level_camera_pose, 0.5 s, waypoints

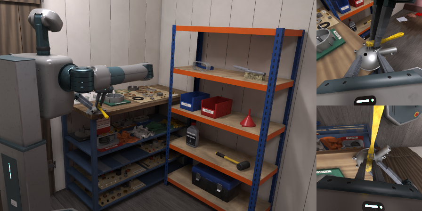R -407 546 1844, -32 92 24, -82 -14 -56, 21. L -467 565 1864, 75 65 11, 14 0 -99, 58. Base. Camera 1470, 1 28 96, 100 -4 0
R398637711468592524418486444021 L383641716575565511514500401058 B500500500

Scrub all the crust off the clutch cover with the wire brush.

R399638712467591523418484444000 L384644716574567511515499401058 B500500501
